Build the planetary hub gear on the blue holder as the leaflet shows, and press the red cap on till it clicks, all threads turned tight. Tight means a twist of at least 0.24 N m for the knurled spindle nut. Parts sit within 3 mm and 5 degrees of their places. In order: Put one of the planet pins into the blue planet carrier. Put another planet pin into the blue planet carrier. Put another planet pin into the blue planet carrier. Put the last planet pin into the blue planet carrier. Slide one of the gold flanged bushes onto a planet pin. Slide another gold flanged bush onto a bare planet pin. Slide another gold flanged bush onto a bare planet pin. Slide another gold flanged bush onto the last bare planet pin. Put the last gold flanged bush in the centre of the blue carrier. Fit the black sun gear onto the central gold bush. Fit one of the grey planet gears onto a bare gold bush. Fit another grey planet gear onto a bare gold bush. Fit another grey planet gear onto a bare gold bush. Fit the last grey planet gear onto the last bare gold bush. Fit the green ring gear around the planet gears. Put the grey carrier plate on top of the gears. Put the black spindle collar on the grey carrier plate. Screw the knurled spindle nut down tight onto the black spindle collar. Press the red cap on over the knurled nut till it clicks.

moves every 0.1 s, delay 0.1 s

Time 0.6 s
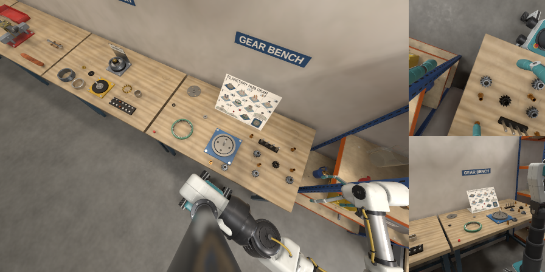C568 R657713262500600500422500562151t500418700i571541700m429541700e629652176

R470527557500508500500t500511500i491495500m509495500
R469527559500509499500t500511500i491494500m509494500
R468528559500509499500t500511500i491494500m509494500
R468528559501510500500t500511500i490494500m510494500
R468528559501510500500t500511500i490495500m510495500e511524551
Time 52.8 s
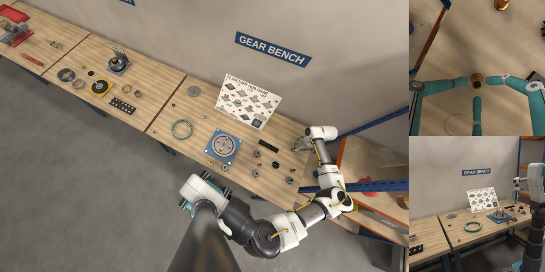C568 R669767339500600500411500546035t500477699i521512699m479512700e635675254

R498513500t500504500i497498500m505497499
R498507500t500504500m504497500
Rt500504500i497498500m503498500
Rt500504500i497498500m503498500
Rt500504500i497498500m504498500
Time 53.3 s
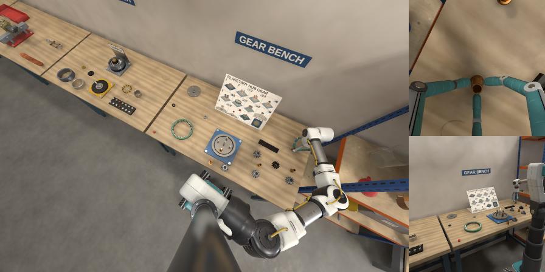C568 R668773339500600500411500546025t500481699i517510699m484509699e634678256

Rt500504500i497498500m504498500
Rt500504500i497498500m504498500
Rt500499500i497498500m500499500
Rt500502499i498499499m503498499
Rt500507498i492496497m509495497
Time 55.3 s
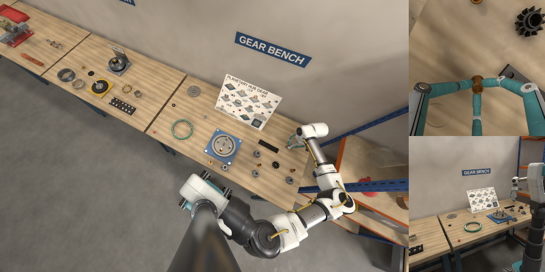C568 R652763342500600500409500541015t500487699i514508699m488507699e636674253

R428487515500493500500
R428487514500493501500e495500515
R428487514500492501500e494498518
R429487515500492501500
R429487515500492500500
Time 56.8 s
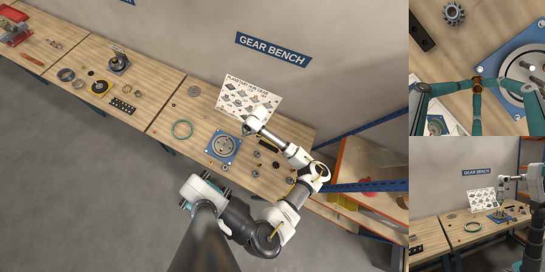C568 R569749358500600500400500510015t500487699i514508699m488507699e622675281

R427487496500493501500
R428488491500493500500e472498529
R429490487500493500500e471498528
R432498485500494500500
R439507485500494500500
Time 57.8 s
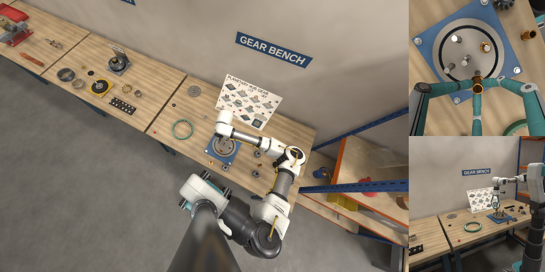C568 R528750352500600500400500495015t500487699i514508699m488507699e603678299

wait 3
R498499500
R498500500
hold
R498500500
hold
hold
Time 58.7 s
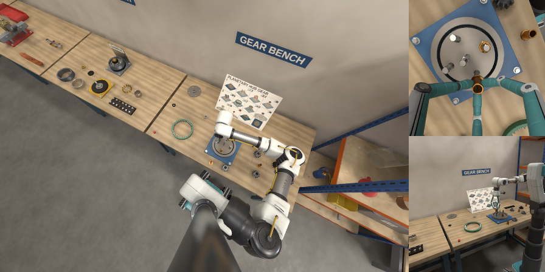C568 R527751352500600500400500495015t500487699i514508699m489507699e602679299

R499500500i489495496
R500501500
R501503499
R500504499499500499500
R500506499
R499506500
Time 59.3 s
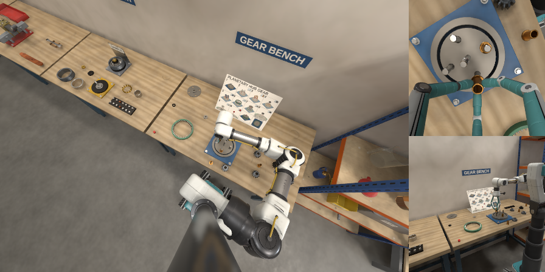C568 R528752352500600500400500495015t500487699i513508699m489507699e602679299

R499507500
R498506500
R498506499
R498506500
R499507500
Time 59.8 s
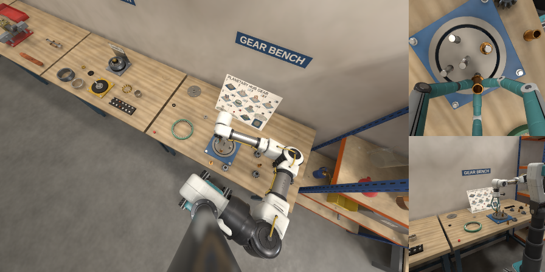C568 R528755352500600499400500495015t500487699i513508699m489507699e602681299

R499507500
R499506500
R499506500
R499506500
R498507499
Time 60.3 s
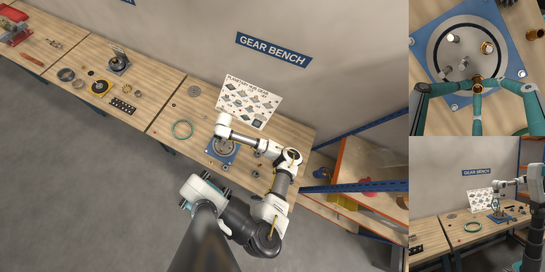C568 R528758352500600499400500495015t500487699i513508699m489507699e602682299

R498507499
R498507499
R499506500
R499506500
R499506500
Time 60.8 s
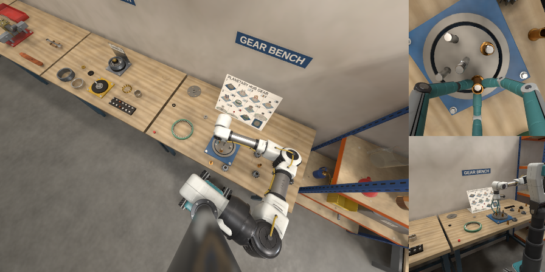C568 R528761352500600499400500495015t500487699i513508699m489507699e601684298

R499506500
R499506500
R498506500
R498507499
R498507499
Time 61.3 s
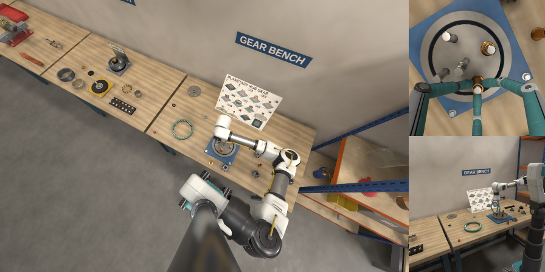C568 R528764352500600499400500495015t500487699i513508699m489507699e601685298

R499506500
R499503500
hold
Ri488493496m511493496
Rt500508497i487492495m513492495
Rt500510497i485492494m514492494
Ri484492494m515492494
Rt500505498i492496497m508496497
R499499500501500500500t500499500i500500501m500500501
R499495500i501500500m499500500
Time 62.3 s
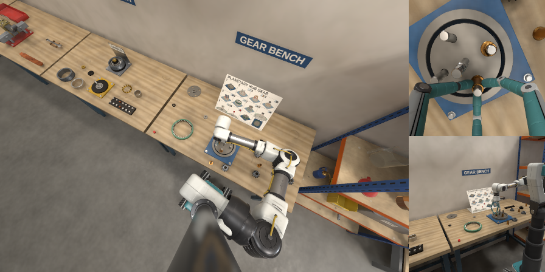C568 R528766352500600499400500495015t500487699i513508699m489507699e601686298

R499487499t500498500i501501500m498501500
R499473500t500498500i502501499
R498456500t500497500i502501500m498501500
R507448497t500495500i504502500m495503500
R521450490t500494500i504502500m494503500
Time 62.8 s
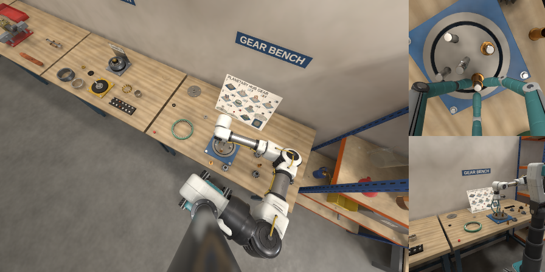C568 R528759352500600501400500495021t500484699i516509699m486508699e602683298

R539464483i503502500
R554482477t500497500
R563497474
R567506472e548495448
R568509472
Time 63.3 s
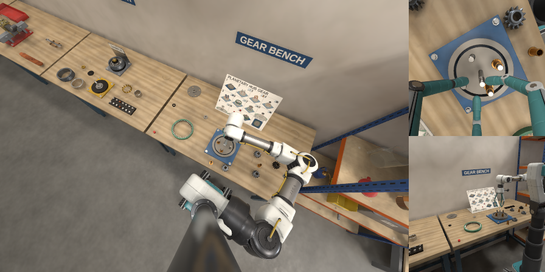C568 R543746346500600501400500495033t500477699i520511699m480511699e615676289

R568511472
R567511472
R567511472
R568511472
R568511472
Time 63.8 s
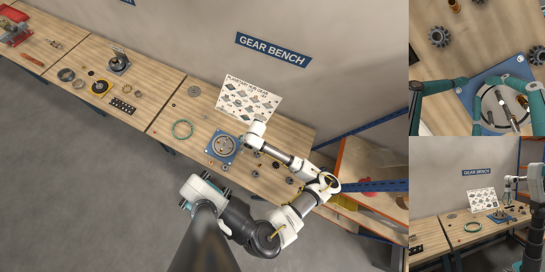C568 R570751335500600501400500495033t500477699i520511699m480511699e631675267

R568511472
R568511472
R568511472
R568511472e512491446
R568511472e509490449
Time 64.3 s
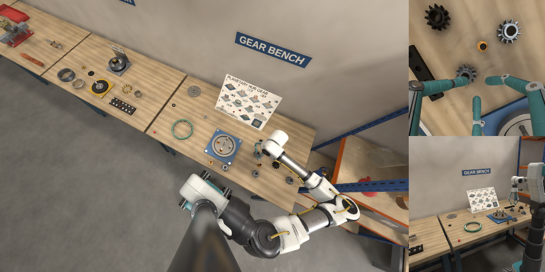C568 R597756325500600500400500495033t500477699i520512699m480511699e639674244

R568511472
R568511472
R568511471
R568510472
R568510472
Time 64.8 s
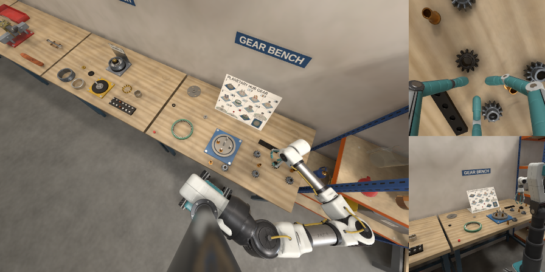C568 R624761314500600500400500495033t500477699i520512699m480511699e641671226

R567510473
R565510473e499495477
R557509476e499496482
R544506481e500495490
R530504487e500497494
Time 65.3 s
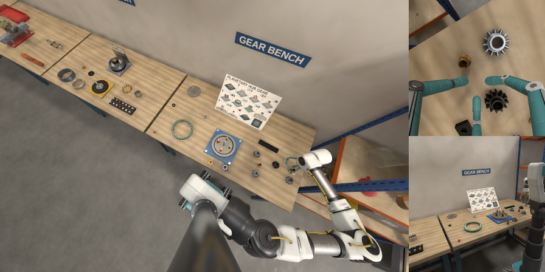C568 R651765304499600500400499495033t500477699i520512699m480511699e641669215

Re500499497
hold
hold
hold
hold
R499505500
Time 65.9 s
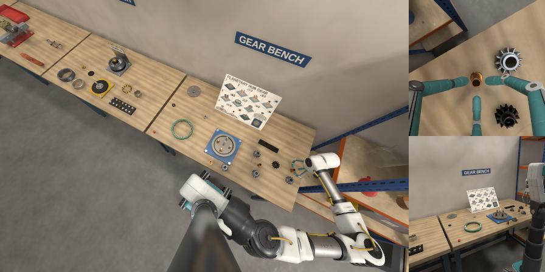C568 R658766301500600500400500495033t500477699i520512699m480511699e641668214

R499511501
R499517501
R499517501t500501500i499499500m502499500
R499513500t500503500i497498500m504498500
hold
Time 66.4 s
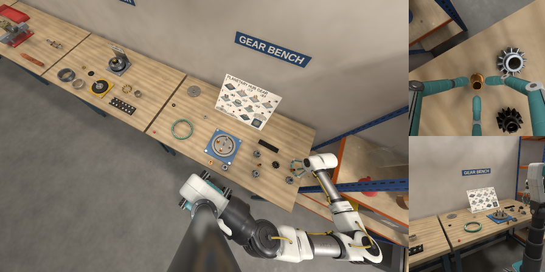C568 R659771301500600500400500495033t500477699i520511699m481511699e641670215

R499503500t500503500i497498500m504498500
Rt500503500i497498500m504498500
Rt500503500i497498500m504498500
Rt500503501i497499501m504498500
Rt500503500i497498500m504498500
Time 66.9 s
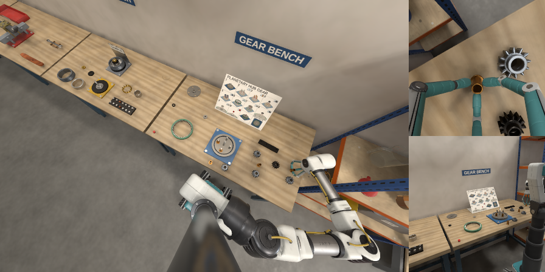C568 R659773301500600500400500495021t500482699i515508699m487508699e641671215

Rt500504500i496498500m500499500
Rt500501500i499500500m499500500
Rt500504499i494497498m506496498
Rt500508497i488493495m514493495
R498498500m512493495
Rt500508497m510494496
R498497499i489493496m510494496
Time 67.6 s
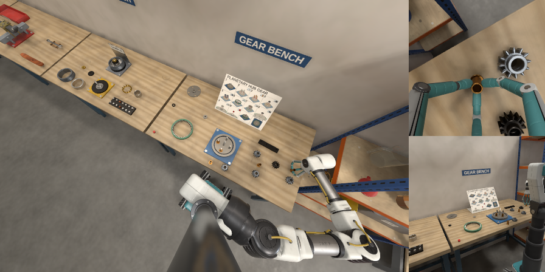C568 R659773301500600500400500495015t500485699i513508699m489506699e641671215

hold
Rt500508498i488492496m511494496
hold
Rt500509497i487492495
Rm512494496
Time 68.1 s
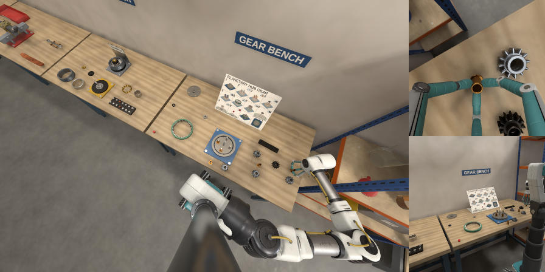C568 R659773301500600500400500495015t500485699i513507699m489506699e641670215

hold
R498494501499500500500i486491494m513493495
R496486502t500510497
R487478506499498500500
R472473513500497500500
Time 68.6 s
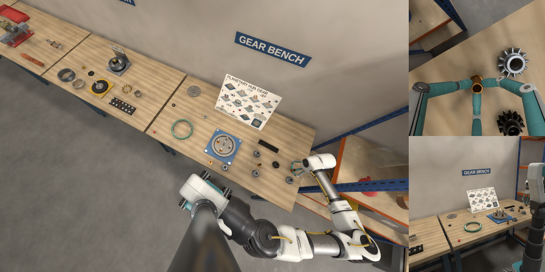C568 R658772301500600500400500495015t500486699i513507699m489506699e641670215

R456473520500495500500
R443478527500493500500
R437483530500492500500e501501525
R433486532499492500500e501501530
R432488532500492500500e500502534
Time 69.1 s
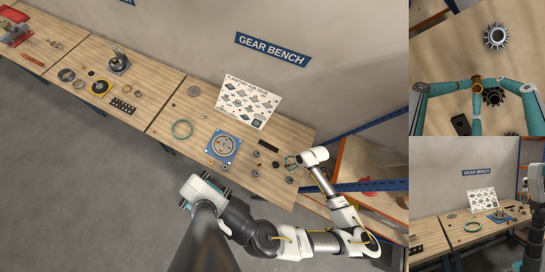C568 R643763309500600500401500489015t500486699i513507699m489506699e641669220

R431489532500491501500
R432489532500491501500
R432488532500491501500
R432488532500491500500
R432489532500490500500
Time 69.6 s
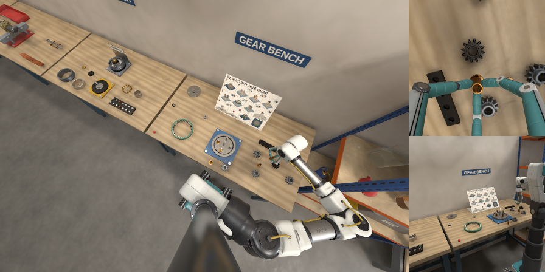C568 R616759321500600499403500477015t500486699i513507699m489506699e641671235

R431489532500490500500e488504551
R431489532500490501500e485502553
R432489532500491501500
R432489532500491500500
R432489532500491500500
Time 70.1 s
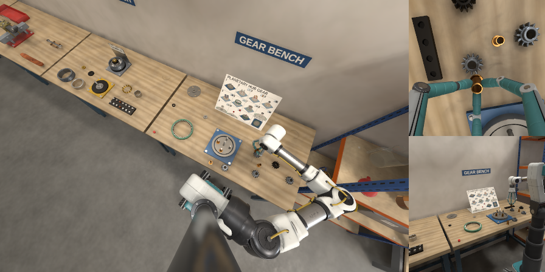C568 R590755334500600499407499464015t500486699i513507699m489506699e636673256

R431488532501491500500
R431488532501491500500
R432489532501491500500t500509497i487490494
R433490531500492500500
R435492530500493500500e460498549
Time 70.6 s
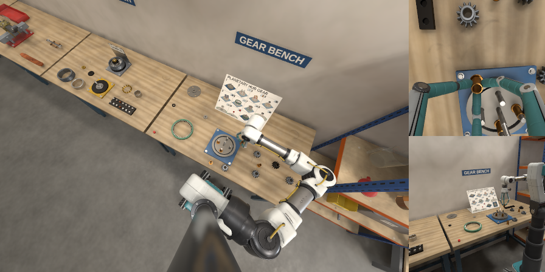C568 R564751347500600500412500453015t500486699i513507699m489506699e624674278

R444496525500494500500e464500540
R457503519e471502529
R473506511501497501500
R486505506
hold
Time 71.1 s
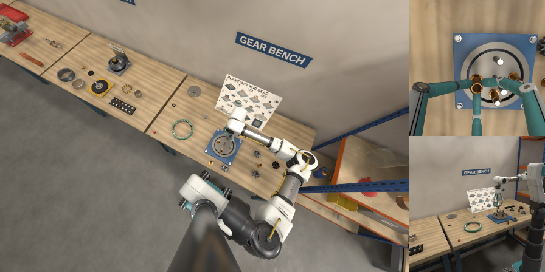C568 R545751356500600499416500446015t500485699i513506699m490506699e611674293

hold
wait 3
R499500499
R499500499500500499500
hold
hold
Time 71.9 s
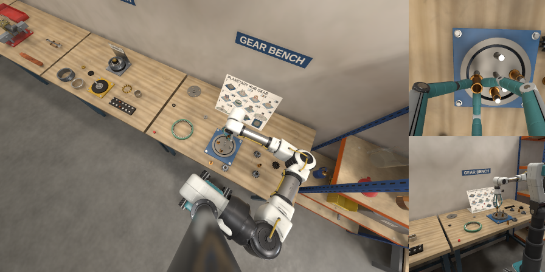C568 R544752356499600500416499446015t500485699i513506699m490506699e611675294

hold
R498500500t501510497i485492494m512492495
R498502501
R498504501
R498505501
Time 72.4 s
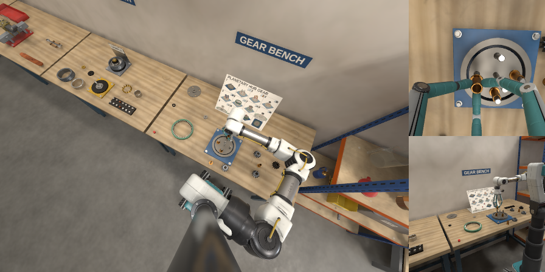C568 R543752357500600500416500446015t500485699i513507699m489505699e610675294

R498506500
R498506500t501510497i485490494
R498507499t501510497
R498507500t501511497i485489493m514493494
R499507500t501511497
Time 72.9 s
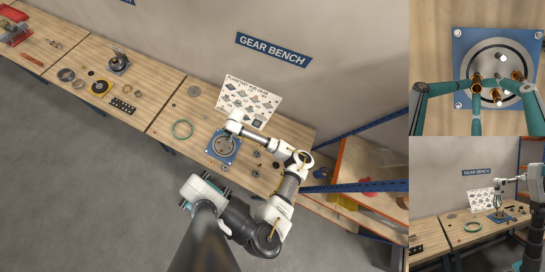C568 R543755357500600500416500446015t500485699i513507699m489505699e610677294

R499506500i484489493
R499506500
R499506499i485491494
R498507499
R498507499
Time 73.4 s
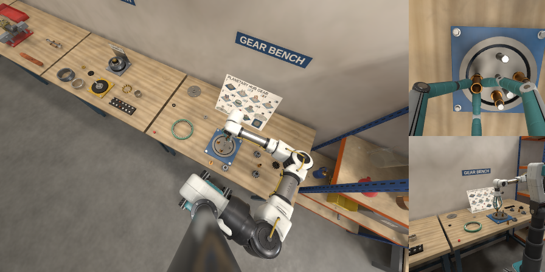C568 R543758357500600500416500446015t500485699i513506699m490505699e609678294

R499507500
R499506500t501511496i484490493
R499506500
R498506500
R498507500
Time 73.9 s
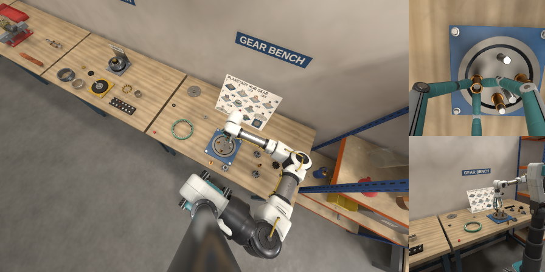C568 R543761357500600500416500446015t500485699i513506699m490505699e609680293

R498507500t501511497i485490494m512492495
R499507499
R499507499
R499506499t501512496i484490493
R499506500
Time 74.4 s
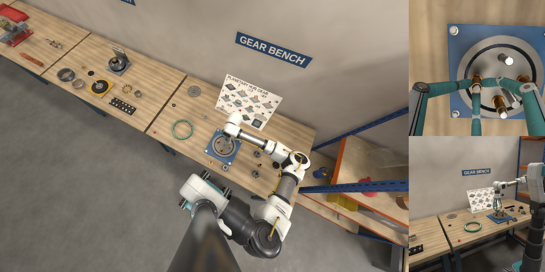C568 R543764357500600500416500446015t500485699i513506699m489505699e609681293

R499505500
hold
hold
hold
Rt500506498i492495497m506497497
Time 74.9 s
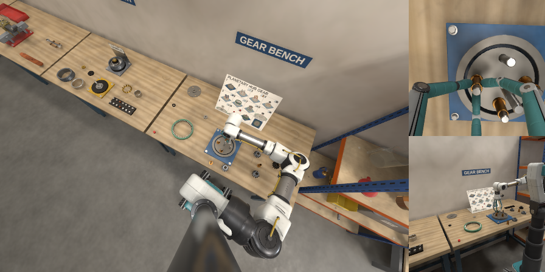C568 R543766357500600500416500446015t500485699i513507699m489505699e608682293

R499498500t500501500i500500501m501500500
R499494500t500499500i501500500m499500500
R499487500t500498500i501500500m499500500
R498474500t500498500i501501499m498500500
R498463500t500497500i502501500m498501500
R498455500i503502500m497502500
R498454500m496503500
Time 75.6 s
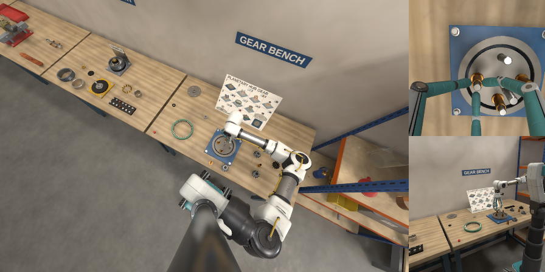C568 R543759357500600500416500446021t500482699i515508699m486506699e609679293

R499459500m497503500
R498469499
R499481500t500499500
hold
hold
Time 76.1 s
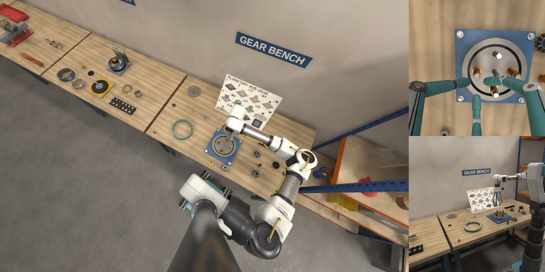C568 R543745357500600500416500446027t500480699i518510699m483510699e611672295

R498498500
hold
hold
B498502502
B491508508
B482517517
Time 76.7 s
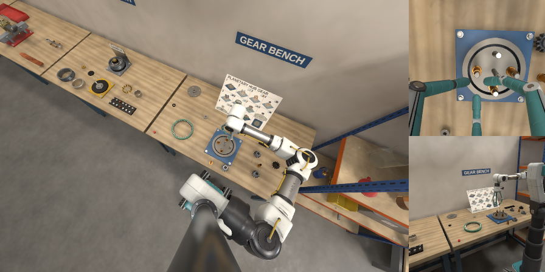C568 R543744357500600500416500446028t500479699i518510699m483510699e610672295

B472526526
B464533533
B457538538
B453541542
B451542544
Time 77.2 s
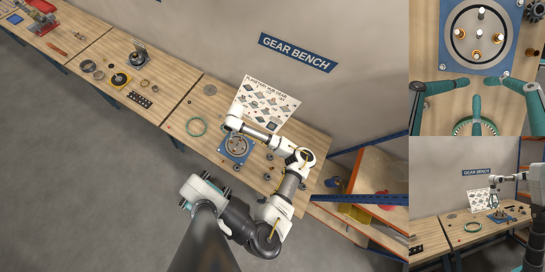C568 R540744358500600500416500446028t500479699i518510699m483510699e606672297

B452541543
R502499498500500500500 B455538540
B460533536
B467528530
B476521522
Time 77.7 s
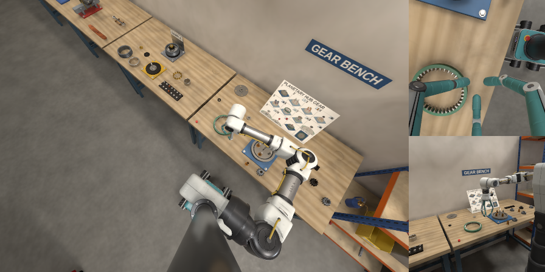C568 R544744356501600500416500446028t500479699i518510699m483510699e613672294

R503499498 B486513513
hold
hold
hold
hold
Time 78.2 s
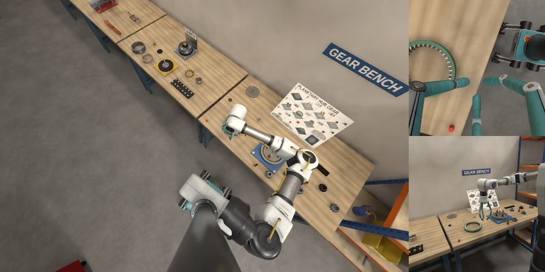C568 R545744356500600499416500446028t500479699i518510699m482510699e613672293

hold
hold
hold
hold
hold
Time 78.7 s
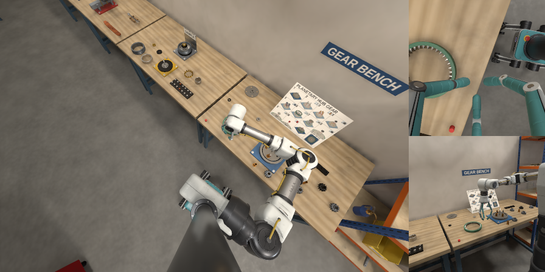C568 R543744357500600500416500446028t500479699i518510699m482510699e610672295

hold
R504501495
R510504489t500497500i503502500m497502500
R522509478
R532513469
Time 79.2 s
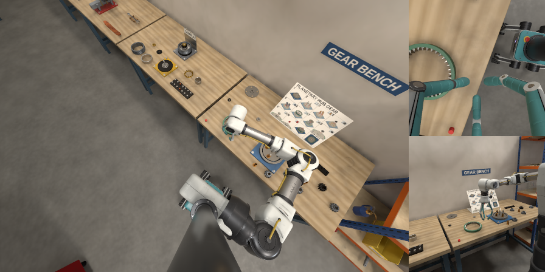C568 R545745355500600500416500446031t500478699i519511699m481511699e612672293

R541517461
R545519456
R547520454500500500500
R547520453
R548520453
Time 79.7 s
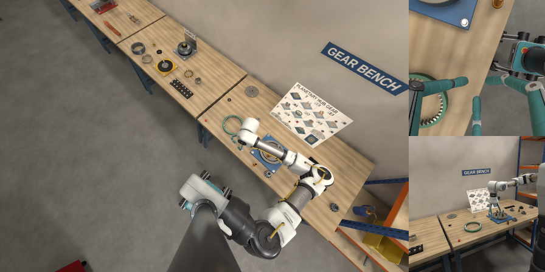C568 R562752340500600500416500446034t500476699i521511699m480512699e625675277

R548520453
R548520453
R548520454e523498435
R546519455
R543518458
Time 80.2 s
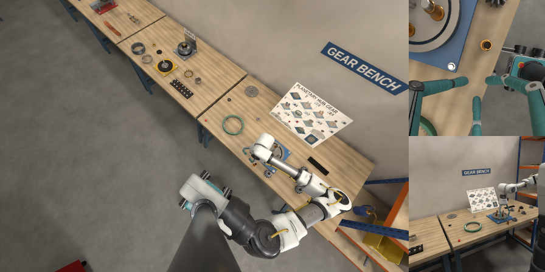C568 R581761322500600500416500446034t500476699i521511699m480512699e636677253

R534514466
R525510474
R514506485
R506502493
hold
